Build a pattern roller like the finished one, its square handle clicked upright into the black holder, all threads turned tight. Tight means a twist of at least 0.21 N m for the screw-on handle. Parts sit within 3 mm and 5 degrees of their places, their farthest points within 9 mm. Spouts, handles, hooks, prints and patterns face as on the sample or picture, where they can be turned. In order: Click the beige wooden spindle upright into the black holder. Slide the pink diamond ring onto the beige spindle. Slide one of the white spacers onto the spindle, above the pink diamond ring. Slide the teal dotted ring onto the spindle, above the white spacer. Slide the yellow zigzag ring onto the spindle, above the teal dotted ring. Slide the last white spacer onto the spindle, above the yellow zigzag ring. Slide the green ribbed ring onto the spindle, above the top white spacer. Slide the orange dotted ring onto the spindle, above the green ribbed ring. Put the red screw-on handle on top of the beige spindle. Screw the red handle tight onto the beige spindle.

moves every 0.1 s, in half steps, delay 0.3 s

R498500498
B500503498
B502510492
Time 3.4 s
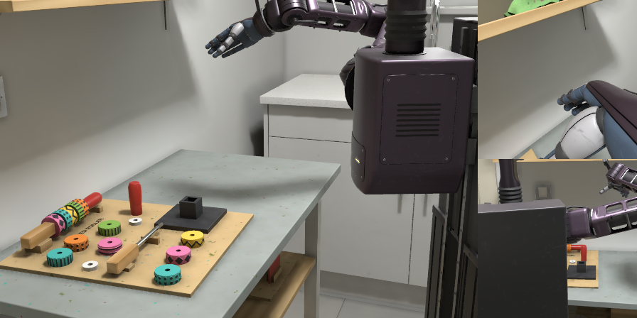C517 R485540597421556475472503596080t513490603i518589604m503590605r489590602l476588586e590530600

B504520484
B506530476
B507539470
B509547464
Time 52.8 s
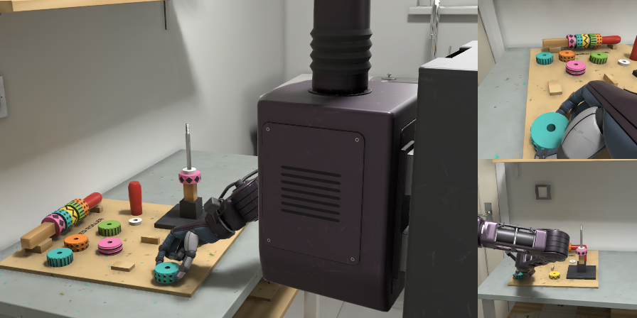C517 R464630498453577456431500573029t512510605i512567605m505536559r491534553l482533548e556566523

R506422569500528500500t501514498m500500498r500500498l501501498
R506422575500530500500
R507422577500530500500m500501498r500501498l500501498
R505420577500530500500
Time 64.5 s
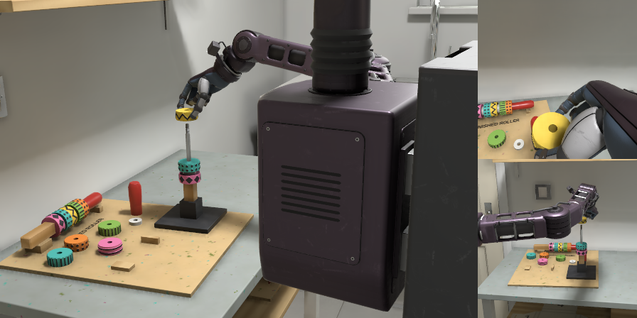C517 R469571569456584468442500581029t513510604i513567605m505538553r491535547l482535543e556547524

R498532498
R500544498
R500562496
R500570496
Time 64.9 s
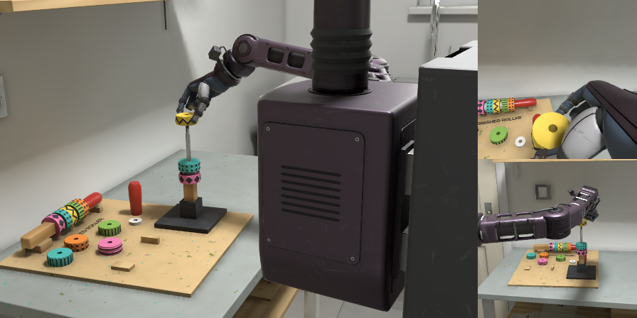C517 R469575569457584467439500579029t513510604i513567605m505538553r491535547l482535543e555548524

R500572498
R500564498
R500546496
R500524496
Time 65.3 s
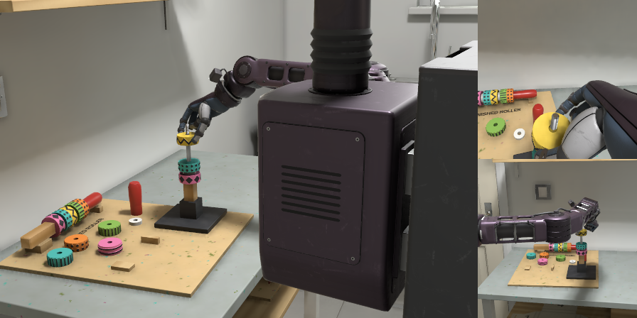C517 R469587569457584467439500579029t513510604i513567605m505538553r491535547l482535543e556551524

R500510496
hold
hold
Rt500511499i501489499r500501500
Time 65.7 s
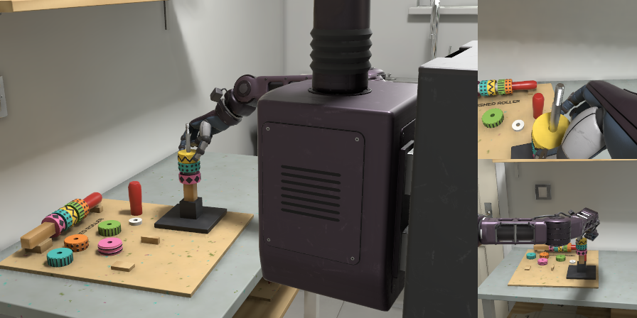C517 R469596569457584467439500579029t513510604i513567605m505538553r491535547l482535543e556554524

Rt500504500i500496500
Rt500499500i500501500r500499500
Rt500497500i500503500r500499500
Rt500496500i500504500
hold
Ri500502500m500499503r500500502l500499501
Rm500500505r500499503l500499503
R502498500498500500500t500497500i500504500m500500505r500499506l501498503
R515494511486502499500m500500505l500499504
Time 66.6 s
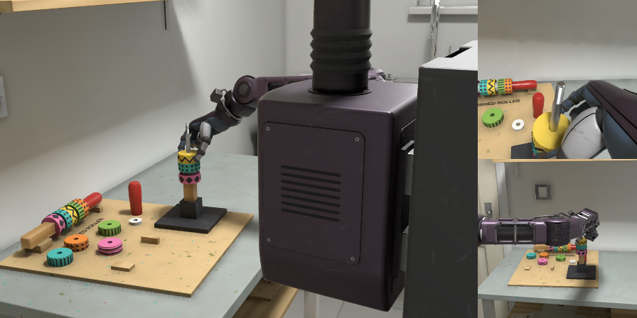C517 R469596569457584467439500579036t513506604i513572606m505538553r492535547l482535543e556554524

R530490523472504500500t500505500i500496500m500499505r500500505l500499505
R548486530466508499500t500505500i500495500
R560486529464514499500t500505500
R569492518466518497500t500504500i500496500
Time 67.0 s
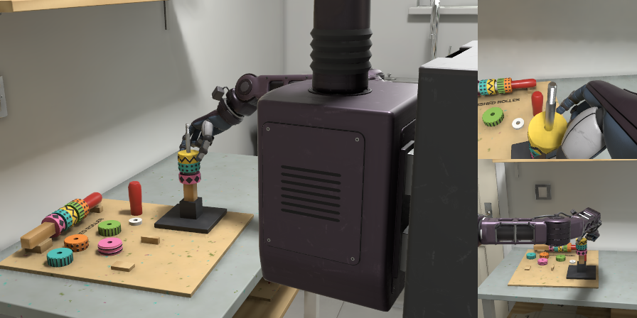C517 R471595570457582462439505579040t513504604i513575606m505537560r492534553l482533547e555554524

R572500502466522493500i500496500
R570508482471524491500t500501500i500499500
R563516463473526490500t500506499i500494499m500500499r500500499l501500499
R553522448475526488500t500502500i500497500m500501500r500500499l501500500
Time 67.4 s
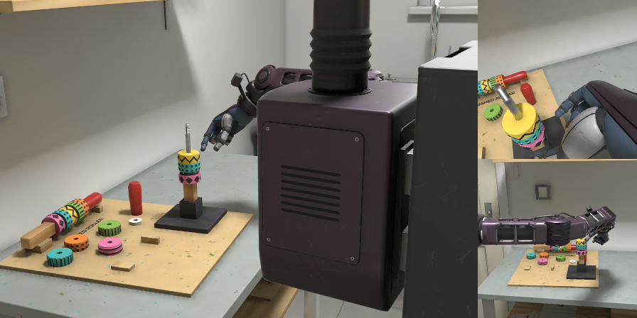C517 R483593575453571447448526581030t513510605i513568606m505536562r492534556l482533550e554554524

R538524437475524486500t500507499i500492499m500500499r500500499l500500499
R511524423479524486500t500499500i500502500m500500501r500500501l500500501
R486522410483522485500r500500501
R462518408487522485500
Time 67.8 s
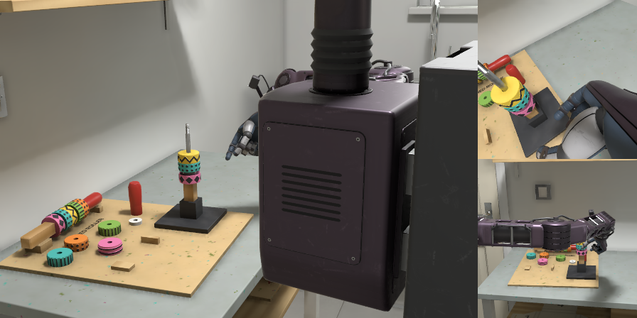C517 R495597567448564444465545583024t513514604i513564605m505537562r492534555l482533550e567553521

R443512415491522485500
R426506429495522486500
R415504442497522486500l500500499
R405500458501522486500
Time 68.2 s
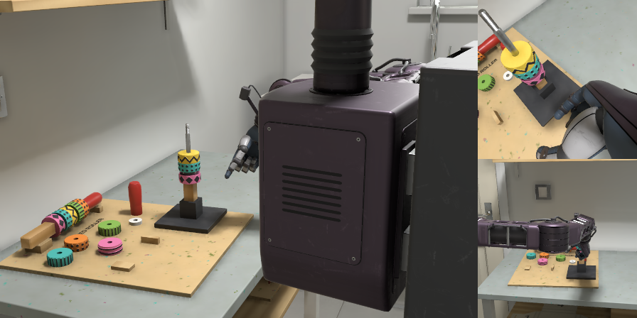C517 R491601550446564445484556581025t513513604i513566605m505537563r492534556l482532551e576552518

R400500473505522486500e405498528
R396498493509522485500e389492525
R399498511513522485500
R409510528517522485500
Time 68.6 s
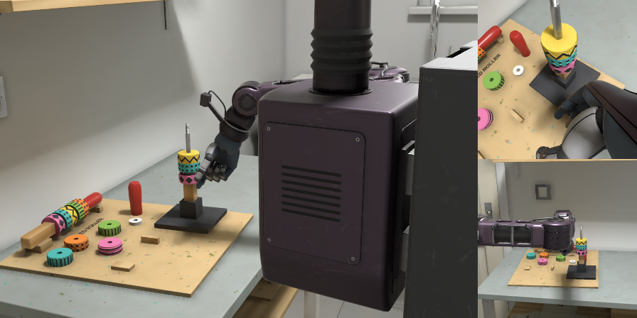C517 R474602540445569453502557582025t513513604i513566605m505537563r492534556l482533550e566553522

R422522537521524488500
R438538545525524488500
R450550548529526490500
R462558547531526491500
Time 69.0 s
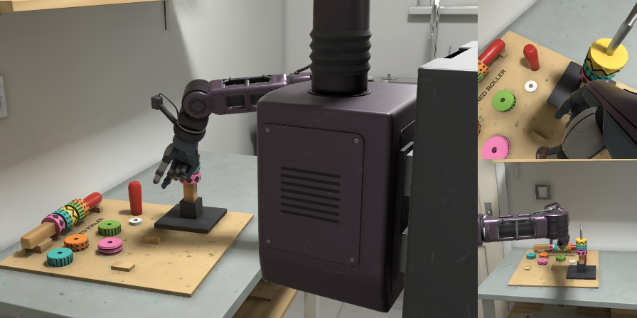C517 R455603544447578468520548585025t513513604i513566605m505537563r492534556l482533550e543553525

R470562546533526491500
R478560540535524493500e434528478
R483554533537522495500
R490540521536516497500
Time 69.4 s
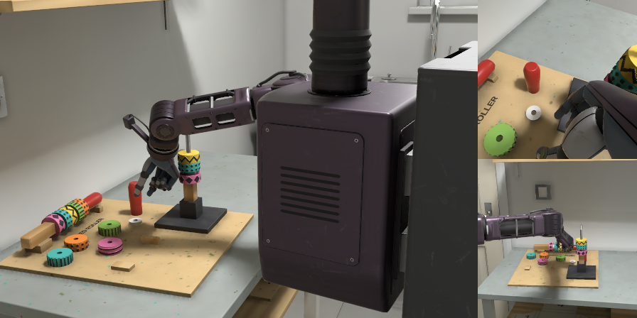C517 R445614555449586493537529588025t513513604i513566605m505537563r492534556l482533550e525557523

R495530514536512499500
R499516506524506500500
hold
hold
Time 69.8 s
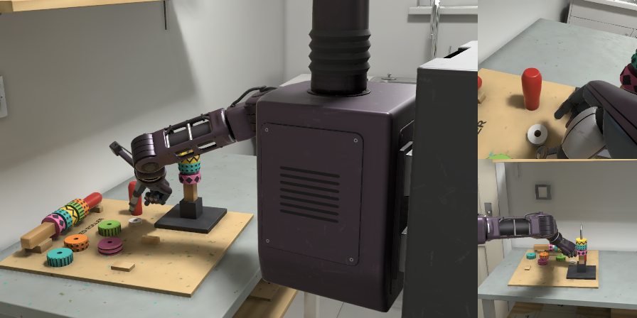C517 R441623562453586521550507586025t513513604i513566605m505537563r492534556l482533550e513562519

hold
hold
R496510502
R490522505
R485534507
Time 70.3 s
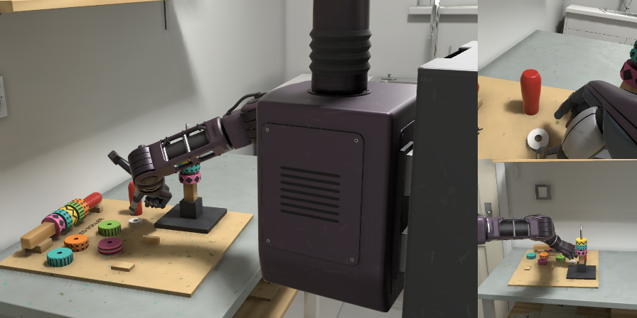C517 R441625563453584528551500586025t513513604i513566605m505537563r492534556l482533550e511565517

R483538507
R487532507
R492520503502500500500
hold
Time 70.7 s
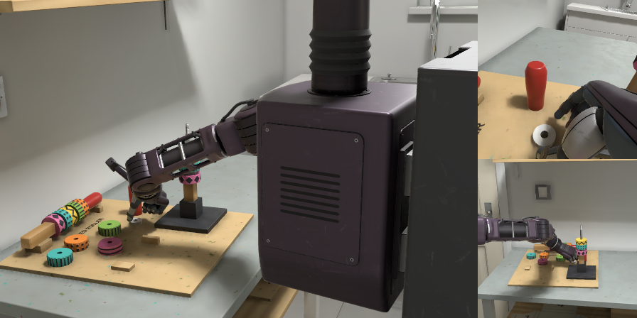C517 R439630564453584527551501586025t513513604i513566605m505537563r492534556l482533550e508567515

hold
hold
Rt500503500i500498500m500500499
Rt500506500i500495500m500500497r500500498l500501499
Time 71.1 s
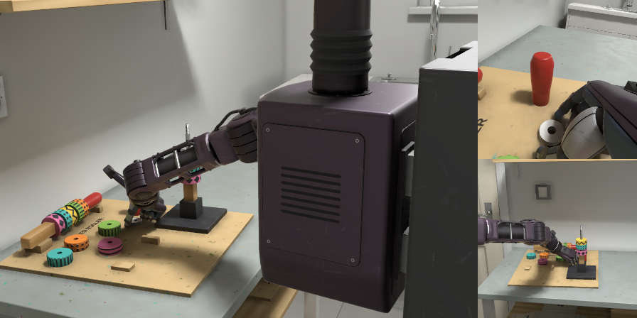C517 R437633565453584528551500586025t513513604i513566605m505537563r492534556l482533550e505571512

Rl501500498
R500502498i500495500m500500497r500500497l501500498
Rt499504500i500495500m500500497l500500498
R500498496i500495499r500500498
R500486496t499504499i500495499m500500498r500500498l500501499
R500468498500496500500t499504499i500496499r500501498l500501499
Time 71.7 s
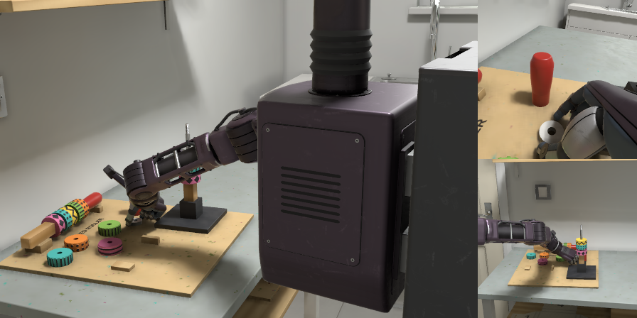C517 R437633565453584528551500586020t514518604i513563605m505537560r492534554l483533548e505571512

R502442498500492500500i500497500
R504420498500486500500t500503500e538448529
R506402499500478500500e547438534
R508390501500472500500t501503500i501496500e557434533
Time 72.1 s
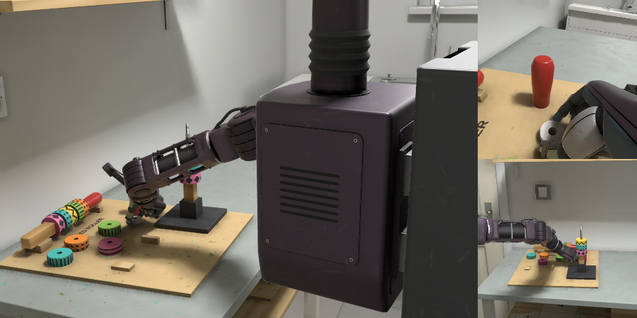C517 R437631565453584528550500586015t513520604i513559605m505537557r492534551l482534546e506569513

R510384501500470500500i500496499
R510380501500470500500
R508380499500468500500t500505499i500496499
R508382499500468500500
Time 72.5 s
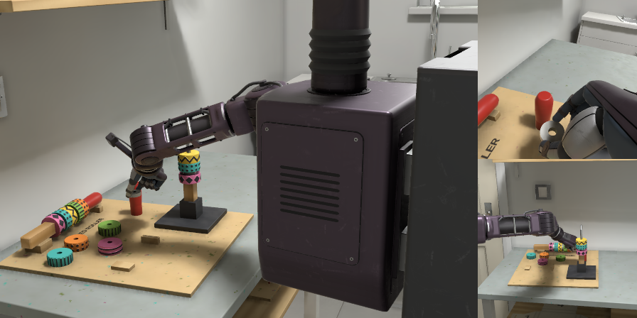C517 R438613565450584521538500592015t513520604i513559605m505537557r492535551l482534546e515558520

R510382501500468500500e542452508
R516392501500468500500e540456505
R534416503500470500500
R554444505500474500500
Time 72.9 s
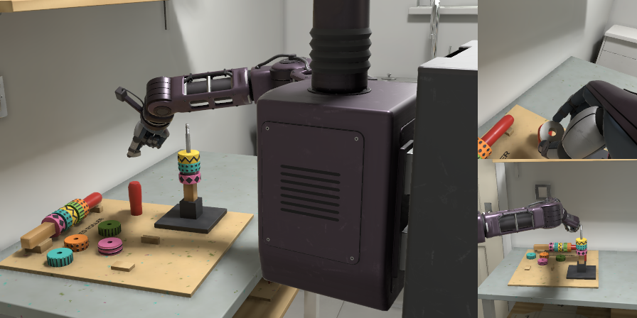C517 R440589566446584510517500598015t513520604i513559605m505537557r492535551l482534546e526548523

R576474509500476500500
R588494508500476500500
R594504508500476500500
R588508506500478500500
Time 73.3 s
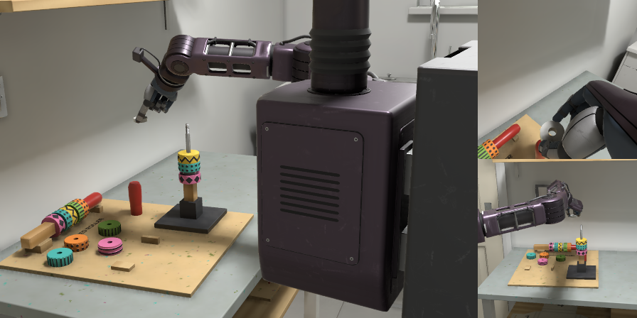C517 R444573566446584500499500600015t513520604i513559605m505537557r492535551l482534546e536542524

R568508504500482500500
R542506502498488500500
R520502500
hold
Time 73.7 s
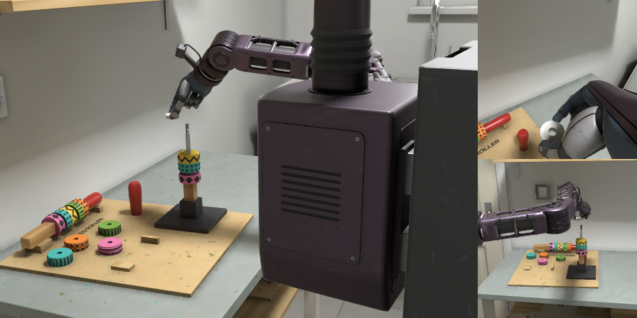C517 R464572568447584490481499598015t513520604i513559605m505537557r492535551l482534546e555545524

hold
hold
R498504498
R498512498
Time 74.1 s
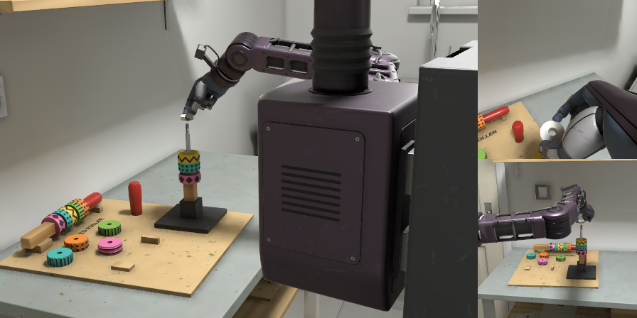C517 R470572568447584486476500597015t513520604i513559605m505537557r492535551l482534546e560546523

R498522498
R500530498
R500544498
R500558498
R500564498
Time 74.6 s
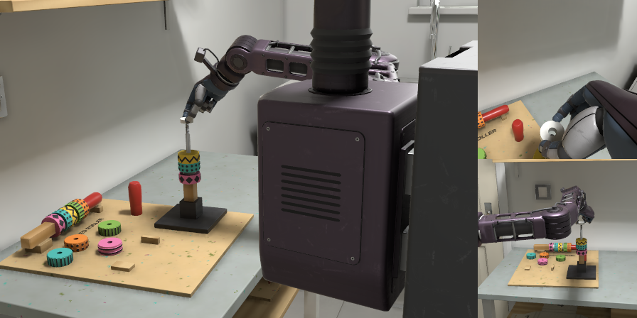C517 R469575568447584486476500597015t513520604i513559605m505537557r492535551l482534546e560546523

R500558498
R500542498t501504500
R498524498
R498508498
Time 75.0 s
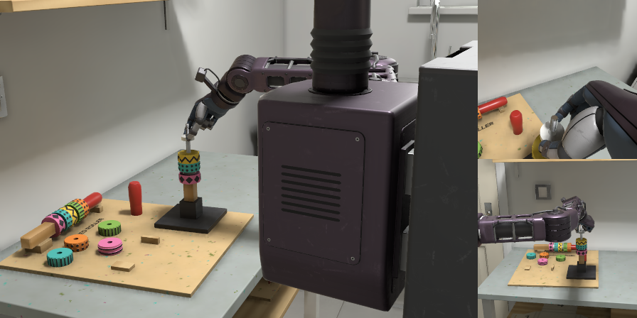C517 R470584569447584486476500597015t513520604i513559605m505537557r492535551l482534546e560549523

hold
R500500496
hold
hold
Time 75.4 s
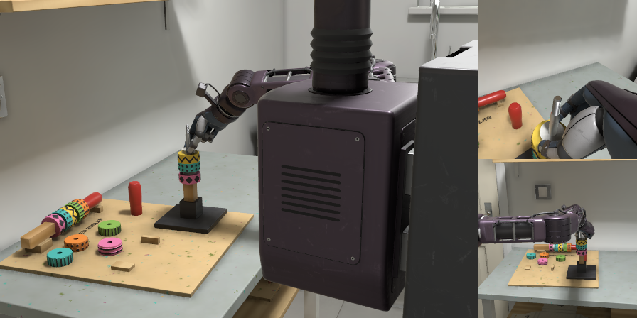C517 R469592569447584486476500597015t514520605i513559605m505537557r492535551l482534546e560550523

Rt500502500i500498500
Rt499500500i500499500
Rt500498500i500502500
Rt500497500i500503500
Rt500497500
hold
Ri500502500
Rt500498500
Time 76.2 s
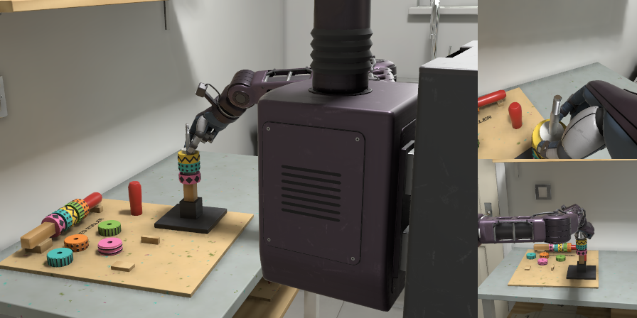C517 R470592568447584486476500597019t514518605i513561605m505537557r492535551l482534546e560550523

R500490498t499486499i500514500m500500502r500500502l500500501
R502470500t499480499i500520500m500500504r500499502
R506440501502502502500t499487500i500513500m500500504r500499503l500500501
R510414499502504502500t499496500i500502500m500500503l500500501
R503406494500504502500m500500502r500500502l501499503e500474498
R483420487500506502500r500500502
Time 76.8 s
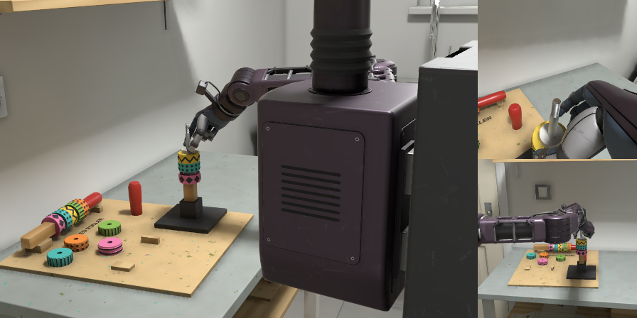C517 R470589569447584486476500597037t513506605i513574606m505537559r492534552l482534547e560550523

R454446474500508502500t500501500l500500501
R423472461500508504500l500500501
R407492456500510504500
R405506456499510506500e427486506
